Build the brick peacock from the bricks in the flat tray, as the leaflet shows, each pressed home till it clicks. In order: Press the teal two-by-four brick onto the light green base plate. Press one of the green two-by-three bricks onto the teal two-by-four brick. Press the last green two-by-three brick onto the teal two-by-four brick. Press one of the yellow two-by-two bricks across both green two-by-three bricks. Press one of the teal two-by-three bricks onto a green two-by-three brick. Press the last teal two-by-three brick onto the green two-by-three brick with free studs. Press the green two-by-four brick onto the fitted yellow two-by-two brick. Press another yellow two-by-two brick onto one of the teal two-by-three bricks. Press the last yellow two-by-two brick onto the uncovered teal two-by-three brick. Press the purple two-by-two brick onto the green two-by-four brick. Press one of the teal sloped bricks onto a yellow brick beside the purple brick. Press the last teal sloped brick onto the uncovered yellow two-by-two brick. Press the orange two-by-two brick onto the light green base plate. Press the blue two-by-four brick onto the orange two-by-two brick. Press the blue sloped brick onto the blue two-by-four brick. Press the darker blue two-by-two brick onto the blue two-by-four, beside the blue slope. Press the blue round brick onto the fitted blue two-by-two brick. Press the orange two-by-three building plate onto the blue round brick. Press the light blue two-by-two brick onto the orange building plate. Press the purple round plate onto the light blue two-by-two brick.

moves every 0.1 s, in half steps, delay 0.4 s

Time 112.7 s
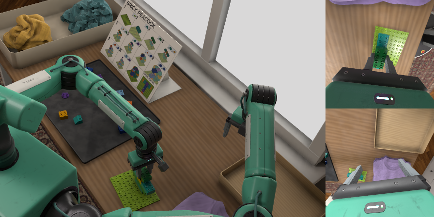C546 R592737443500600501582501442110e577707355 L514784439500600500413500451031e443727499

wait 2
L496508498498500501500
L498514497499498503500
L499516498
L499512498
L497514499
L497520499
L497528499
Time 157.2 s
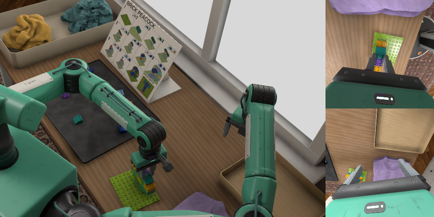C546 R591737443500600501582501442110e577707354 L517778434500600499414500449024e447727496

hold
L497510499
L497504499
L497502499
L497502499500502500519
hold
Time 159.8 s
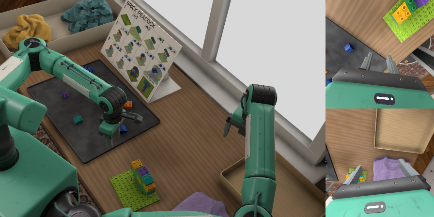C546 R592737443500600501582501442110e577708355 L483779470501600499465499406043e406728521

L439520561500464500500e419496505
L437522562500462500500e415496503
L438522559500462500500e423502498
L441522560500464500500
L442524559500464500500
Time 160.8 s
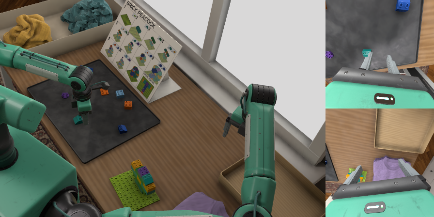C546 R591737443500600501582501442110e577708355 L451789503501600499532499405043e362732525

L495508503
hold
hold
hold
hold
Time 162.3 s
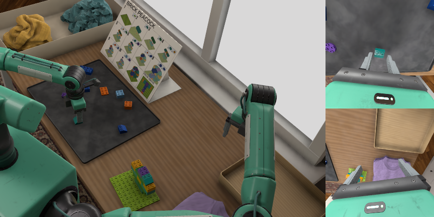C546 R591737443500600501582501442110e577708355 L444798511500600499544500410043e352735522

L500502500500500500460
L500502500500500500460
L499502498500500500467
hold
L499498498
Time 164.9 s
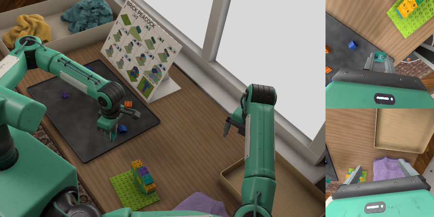C546 R592737443500600501582501442110e577708355 L483777472500600500455500410030e404727521

L552492444501538497500
L550500448499536498500
L546502453500532500500
L535510465500520500500
L520516476
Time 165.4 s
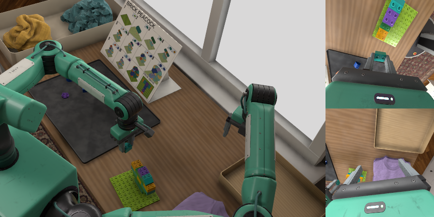C546 R592737443500600501582501442110e577708355 L498773457500600500428500431030e424724513

L509514488
L501506494
hold
hold
hold
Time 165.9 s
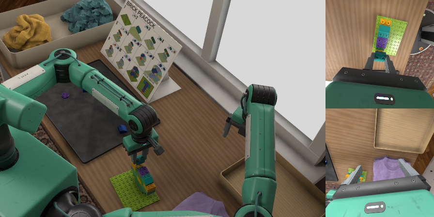C546 R592737443500600501582501442110e577708355 L509775446500600500414500449030e437725505

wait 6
L497504502499502498500
L497510502
L496518500
L497524499
L499522498
L500518496
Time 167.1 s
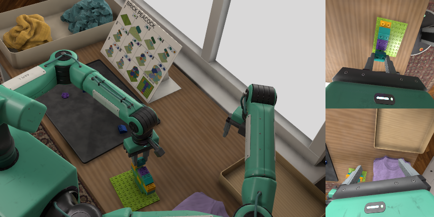C546 R592737443500600501582501442110e577708355 L510776446501600499414500449030e437726505

L498514497
L497510499
L497510499
L497514499
L497520499
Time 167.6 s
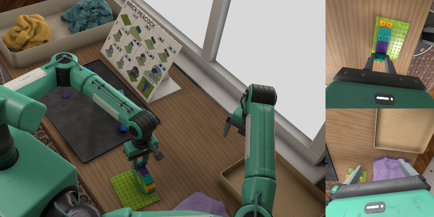C546 R592737443500600501582501442110e577708355 L510781445501600499414500450030e437728504

L497524499
hold
hold
hold
hold
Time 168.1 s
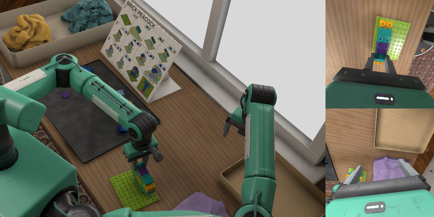C546 R591737443500600501582501442110e577708355 L510782445501600499414500450030e437730504

L497512499
L497504499
L497502499
L497502499500500500513
hold
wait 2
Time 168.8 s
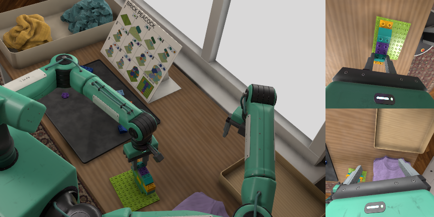C546 R592737443500600501582501442110e577708355 L510782445501600499414500450030e437730504

L497498499e503488498
L497484499e499476503
L498462501499498498500e499470503
L497436507497490499500
L495414515496480498500
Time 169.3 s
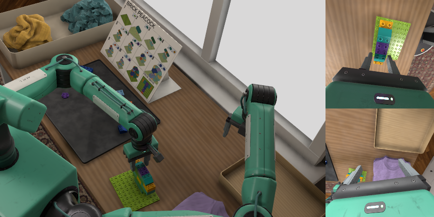C546 R592737443500600501582501442110e577708355 L510782445500600499414500450043e437730504

L487416536495474496500
L483428560495472496500
L479454584495472496500
L475480597494472494500
L474500603494472494500
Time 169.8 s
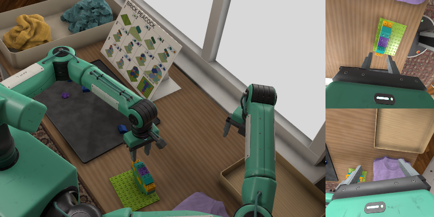C546 R592737443500600501582501442110e577708355 L510767447502600497419500441043e436723506

L474514603497470495500e431506533
L477522599497470495500e437506527
L477528599497472495500
L477534599497472495500
L477538599499472494500
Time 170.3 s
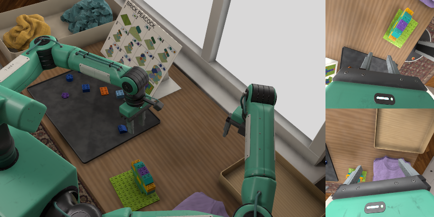C546 R591737443500600501582501442110e577708355 L504759472508599493437499422043e419720516

L475540597499470494500
L477542596499472494500
L479546595498472492500
L480550593500472493500e461520505
L480554593500470493500e467516504
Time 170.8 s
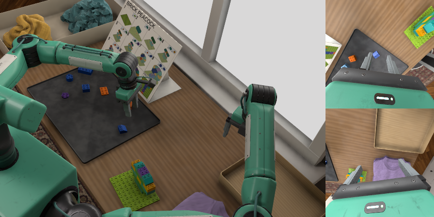C546 R592737443500600501582501442110e577708354 L499767499515599493461499408043e402726522

L482554589500472493500
L487562581500472493500
L493562568501476494500
L498554539500486496500
L502538515501494497500
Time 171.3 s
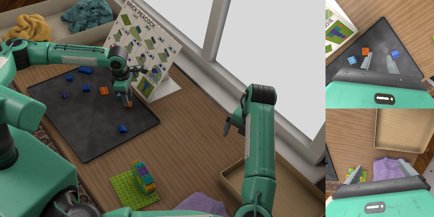C546 R591737443500600501582501442110e577708354 L494780525522597497487500401043e389732524

L502522503
hold
hold
L499502498
hold
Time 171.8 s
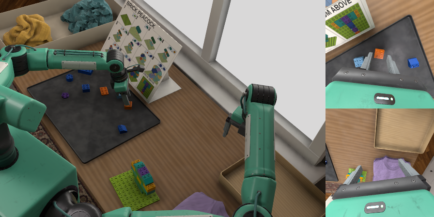C546 R591737443500600501582501442110e577708354 L494793537526596500501499400043e386740524

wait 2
L497514499
L497530499
L499534498
L500528500
L497518499
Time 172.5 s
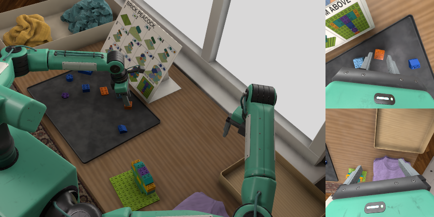C546 R591737443500600501582501442110e577708354 L494794537526596500501500400043e387740524

L496510500
hold
hold
L499500498500498500460
L499500498500498500460
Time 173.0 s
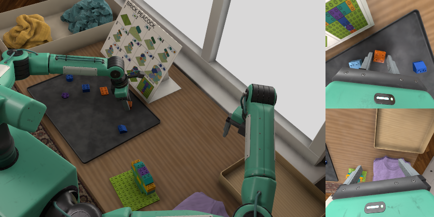C546 R592737443500600501582501442110e577708354 L494801537526596500501500400043e387744523

L499500498500500500465
hold
L497498499
L493484497e498482504
L490468487
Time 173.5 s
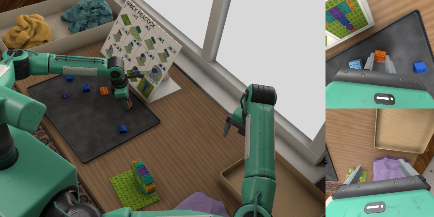C546 R592737443500600501582501442110e577708354 L494801537526597500502500400030e387744523

L489454462500496500500
L491446435500492500500
L495448416500488500500
L498454405500488500500
L499460400499488498500e515474502
L500466401497488499500
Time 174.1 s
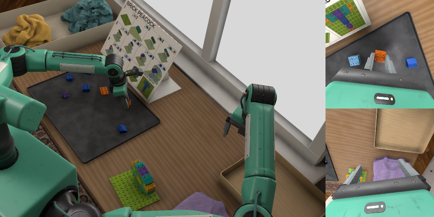C546 R591737443500600501582501442110e577708354 L493793531526597501504500400030e385740524

L501470398498488501500
L503472397500488500500
L503474395500488500500
L504476396499486498500
L504478396499486498500e559482489
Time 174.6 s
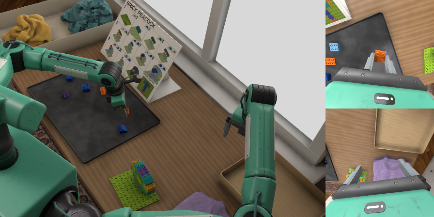C546 R591737443500600501582501442110e577708354 L492782506526597504516500401030e386735525

L504482396498488501500
L506486395498488501500
L507488393499488498500
L508494394499488498500
L510500395500488500500
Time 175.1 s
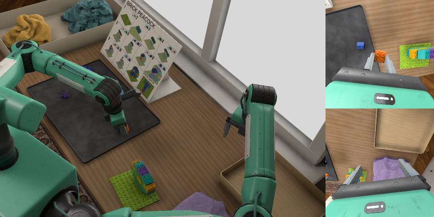C546 R592737443500600501582501442110e577708355 L493775478525596507528500404030e398733523

L511510397500488500500e589496454
L515524399499488498500e582500454
L516548412497488499500e573520450
L520568434498488501500
L522582463500488500500
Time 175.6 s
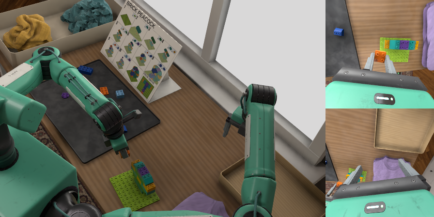C546 R592737443500600501582501442110e577708355 L496773450524597510538500408030e420732515

L519586486499490498500
L513568499499494498500
L507544503
L502522503
L501510502
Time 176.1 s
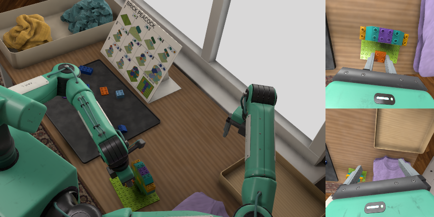C546 R592737443500600501582501442110e577708355 L501789432522597513549500413030e437739503

hold
hold
L497500499
hold
hold
